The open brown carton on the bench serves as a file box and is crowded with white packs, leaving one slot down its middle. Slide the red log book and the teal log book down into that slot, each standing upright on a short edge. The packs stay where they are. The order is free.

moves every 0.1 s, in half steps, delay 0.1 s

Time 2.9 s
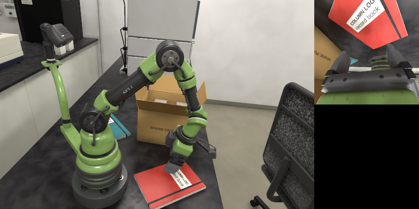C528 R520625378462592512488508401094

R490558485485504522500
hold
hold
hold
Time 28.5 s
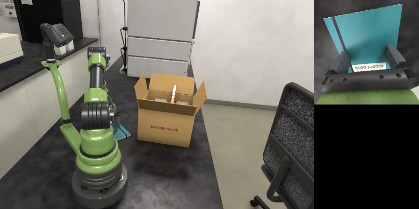C528 R453641443514598484425500434093

R516508407498466496500
R530508405495466495500
R543506412491468489500
R550506421486470484500
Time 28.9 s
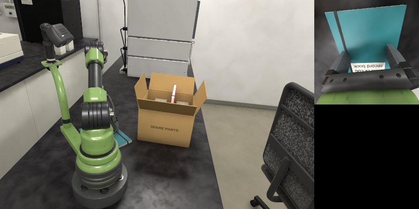C528 R457641429518597485438500422094

R556504432483472478500
R561504440483472474500
R564504446482474472500
R566504447484474472500
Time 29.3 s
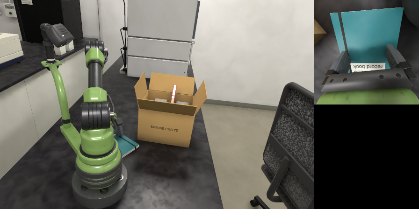C528 R465640420530594482449500414094

R566504451486474472500
R571504455486474472500
R576504462486472470500
R583504469488472469500
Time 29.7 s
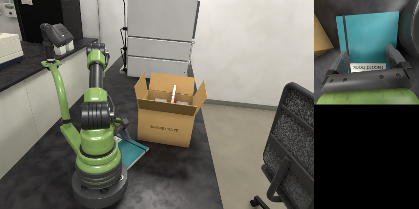C528 R477639412548585481462500407094

R588504481490470471500
R590506493493472477500
R587506503496472486500
R582508508499474492500
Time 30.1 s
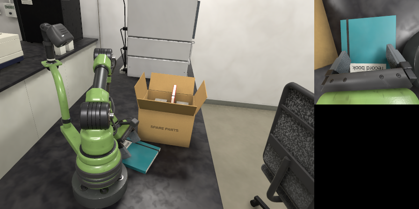C528 R490639410561578485477500403094

R574508511499478496500
R562508510500482498500
R541506507500488498500
R525504505
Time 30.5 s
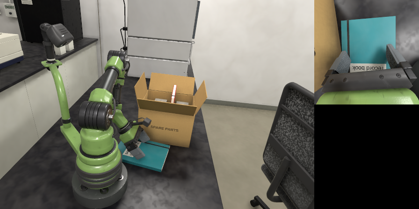C528 R500639411563577492487500401094

R512498502
R506488501
R504476499
R502466500
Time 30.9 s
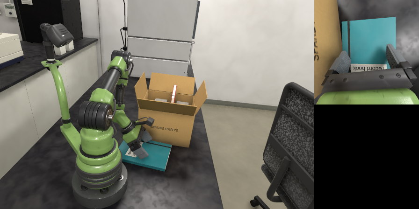C528 R501637412564577493489500401094

R500472500
R500482500
hold
hold
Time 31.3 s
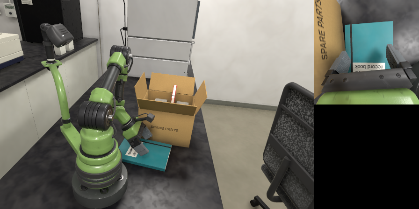C528 R501634412564577493489500401094

hold
hold
R485500506505502509460
R465500512511506521460
R444498521516512534460
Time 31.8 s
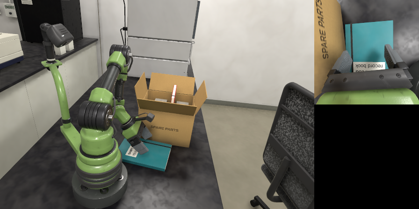C528 R499634413560579494487502401064

R431494527520516544470
R421488530522518550500
R417482531521518554500
R417474529519518554500
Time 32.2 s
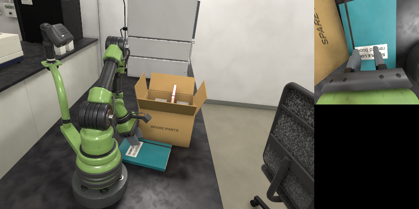C528 R488632417538592499477509403034

R419464527517518554500
R424454520515516553500
R429444515511512551500
R440436508508508547500
